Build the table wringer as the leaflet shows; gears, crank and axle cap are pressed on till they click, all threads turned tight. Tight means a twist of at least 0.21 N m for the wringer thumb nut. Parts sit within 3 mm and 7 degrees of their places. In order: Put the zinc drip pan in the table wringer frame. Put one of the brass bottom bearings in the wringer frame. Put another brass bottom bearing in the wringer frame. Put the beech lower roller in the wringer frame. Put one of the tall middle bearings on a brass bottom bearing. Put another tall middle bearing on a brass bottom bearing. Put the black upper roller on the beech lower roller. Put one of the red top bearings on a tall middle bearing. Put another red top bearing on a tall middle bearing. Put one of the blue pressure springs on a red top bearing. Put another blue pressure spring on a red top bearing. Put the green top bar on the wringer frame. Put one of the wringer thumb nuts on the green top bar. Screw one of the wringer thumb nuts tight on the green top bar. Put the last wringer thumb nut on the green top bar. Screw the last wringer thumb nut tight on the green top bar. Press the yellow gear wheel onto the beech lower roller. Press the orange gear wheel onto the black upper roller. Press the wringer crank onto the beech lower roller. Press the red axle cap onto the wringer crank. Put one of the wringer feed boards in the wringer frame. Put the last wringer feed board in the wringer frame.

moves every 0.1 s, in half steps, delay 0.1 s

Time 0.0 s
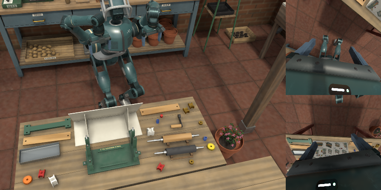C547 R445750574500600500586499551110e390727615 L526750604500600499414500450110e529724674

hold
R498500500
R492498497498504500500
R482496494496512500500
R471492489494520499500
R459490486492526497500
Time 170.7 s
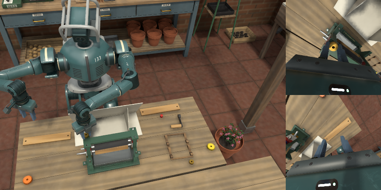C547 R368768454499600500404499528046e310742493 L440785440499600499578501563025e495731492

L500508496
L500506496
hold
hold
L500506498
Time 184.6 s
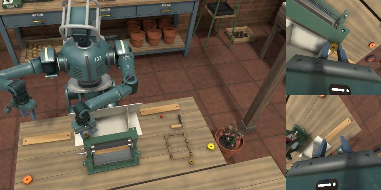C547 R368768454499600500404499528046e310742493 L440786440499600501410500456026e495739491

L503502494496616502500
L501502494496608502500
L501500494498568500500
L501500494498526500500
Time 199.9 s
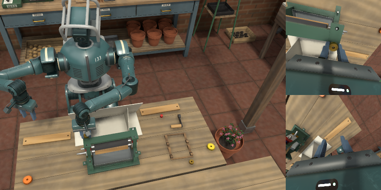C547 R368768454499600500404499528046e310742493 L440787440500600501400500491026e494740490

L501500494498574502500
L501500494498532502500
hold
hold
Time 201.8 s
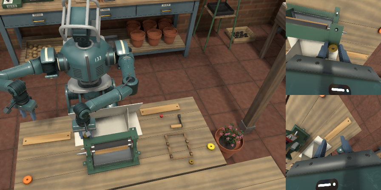C547 R368768454499600500404499528046e310742493 L440787439499600500404499472033e495740490

L500500500502382498500
L500500500502382498500
L500500500500382498500
L500500500500382500500
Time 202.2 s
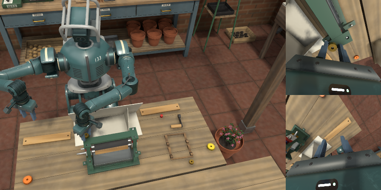C547 R368768454499600500404499528046e310742493 L440787439499600500449500414033e494740491

L500500500500382500500
L500500500502382500500
L500500500502382500500
L500500500502382500500
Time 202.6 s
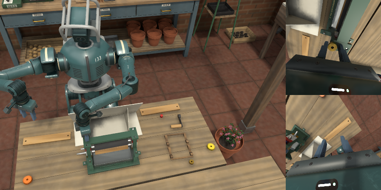C547 R368768454499600500404499528046e310742493 L440787439499600500542500409033e495739491

L500500500500382498500
L500500500500382498500
L498500500502384500500
L500500500502384500500
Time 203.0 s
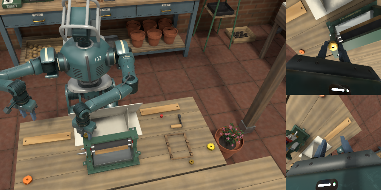C547 R368768454499600500404499528046e310742493 L440787439499600499596500472033e495738491

L500500500502382498500
L500500500502382498500
L500500500500382500500
L500500500500382500500
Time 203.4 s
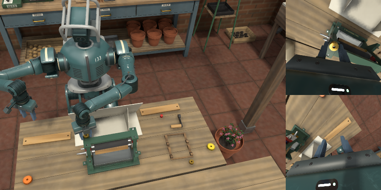C547 R368768454499600500404499528046e310742493 L440787439499600500585501553033e494737491

L500500500502382500500
L500500500502382498500
L500500500502382498500
L500500500502390500500
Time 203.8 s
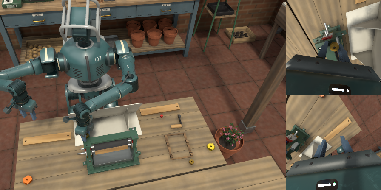C547 R368768454499600500404499528046e310742493 L440787439499600500526501597033e494736491

L500500500500430500500
L500500500500472500500
L500500500
hold
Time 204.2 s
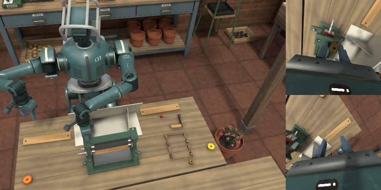C547 R368768454499600500404499528046e310742493 L440787439499600500464500593033e494735491

L500500500500508500490
L500500500500548500500
L500500498498592500500
L503500494498614500500
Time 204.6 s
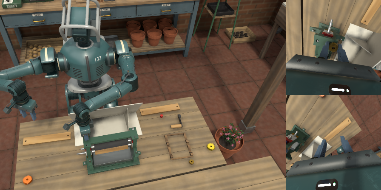C547 R368768454499600500404499528046e310742493 L439787440499600500476500597027e494735491

L503500494498618502500
L503500494498618502496
L503500494496614502500
L503500494496588502500
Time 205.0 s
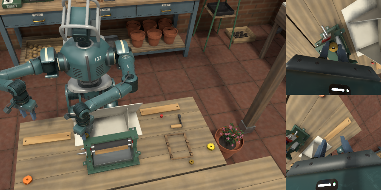C547 R368768454499600500404499528046e310742493 L440787440499600501555500583027e494737491

L500500496498560500500
L500500496498544500500
L500500496498540500500
L500500496498540502500
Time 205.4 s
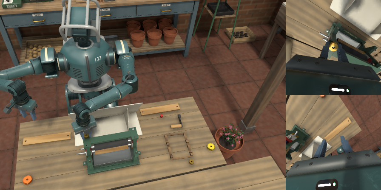C547 R368768454499600500404499528046e310742493 L440787439499600500589500547026e495737491

L500500496498546502500
L500500496498572500500
L500500496498600500500
L500500496498616502500
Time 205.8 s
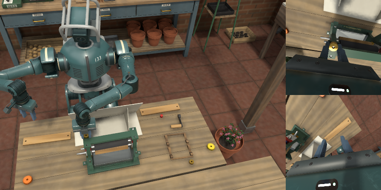C547 R368768454499600500404499528046e310742493 L440787439499600500599501511026e495738491

L500500496498618502500
L500500496498620502500
L500500496498620502500
L502500496498620502500
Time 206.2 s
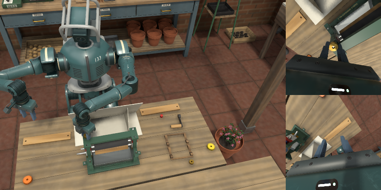C547 R368768454499600500404499528046e310742493 L440787440499600500575501434026e494739491

L502500496498614502500
L502500496498588502500
L503500494498558502500
L503500494498542500500
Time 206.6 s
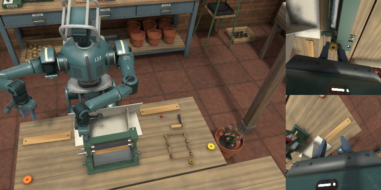C547 R368768454499600500404499528046e310742493 L440787440499600500508500400026e495740491

L503500494498540500500
L503500494498540500500
L503500494498544502500
L503500494498572502500
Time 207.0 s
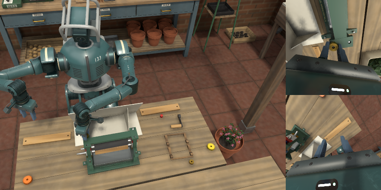C547 R368768454499600500404499528046e310742493 L440787440499600500478500402026e494740491

L503500494498600502500
L503500494498616500500
L503500494496618500500
L501500492496618502500
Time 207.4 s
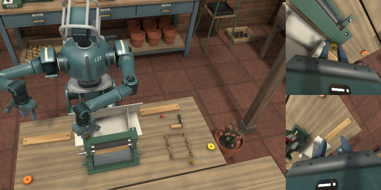C547 R368768454499600500404499528046e310742493 L440787440499600501424500435026e494740490

L500500498500500500500
hold
hold
hold
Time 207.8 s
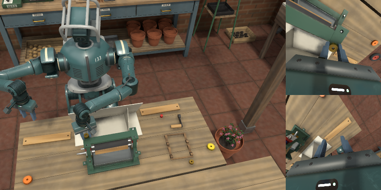C547 R368768453499600500404499528046e310742493 L440787439500600501412500452026e494740490

hold
L498500504500504500490
L498500504500510500490
L498500504500518500490
L500500500500500500500
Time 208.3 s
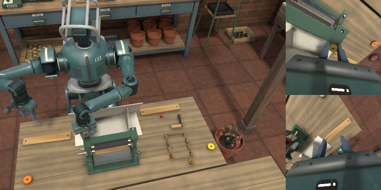C547 R368768453499600500404499528046e310742493 L440787439500600500412500453025e494740490

hold
hold
hold
hold
L500500500500498500513
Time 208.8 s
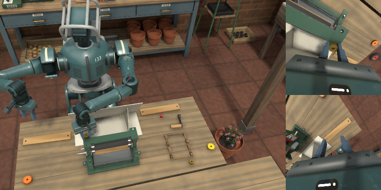C547 R368768454499600500404499528046e310742493 L440787439500600500411500454025e494740490

hold
hold
hold
hold
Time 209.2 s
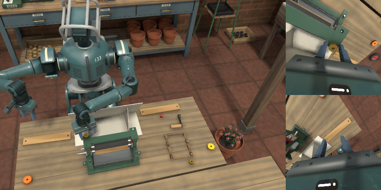C547 R368768454499600500404499528046e310742493 L440787439500600500412500453038e494740490

R500494498494494499500 L500486500
R500484496486484501500 L500464500
R501468494476470502500 L513448509500498500500
R501456490466460501500 L536444524500492500500
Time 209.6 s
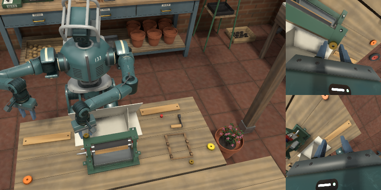C547 R368766453499600493402500520046e310742493 L440782439500600500412500453038e494739491

R503450488460454500500 L564450540500482500500
R503448488460452500500 L589460555500476500500
R503456490466460501500 L604470564500472500500e616482547
R503468492474470502500 L610472567500470500500e615470561
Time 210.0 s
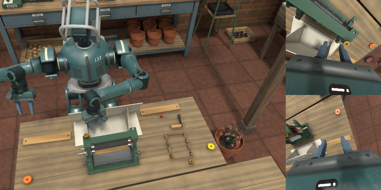C547 R368756451506594467401501487046e307741498 L455773449500600500419499442038e508734495

R502482496484482500500 L610472567502470500500e606474568
R500492498 L610470569502472500500
L610472569502472498500e589486581
L610472569502470498500e582476592
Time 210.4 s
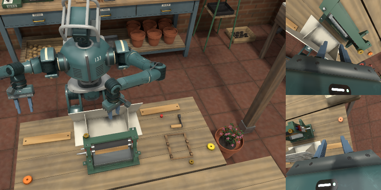C547 R369752450509590458403499476046e305741501 L478766463499600499433499426038e531730509

L610470567502470500500e573484595
L610470567502472500500e567498597
L610472567502472498500
L608472569502470498500e549504599
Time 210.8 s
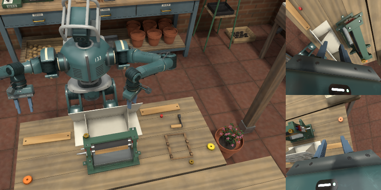C547 R369752450510591459403499476046e305741501 L501760477500600499450499414038e547727529

L604472566500472500500e539502598
L597474559500474500500e530506589
L580478548502480500500
L557486534502484498500
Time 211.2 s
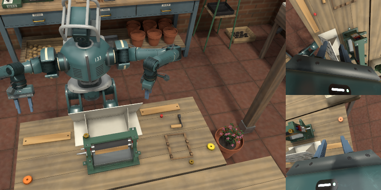C547 R369752450509591459403499476046e305741501 L522755490499600499468499405038e556728549

L532492519
hold
L502498502500500500500
hold
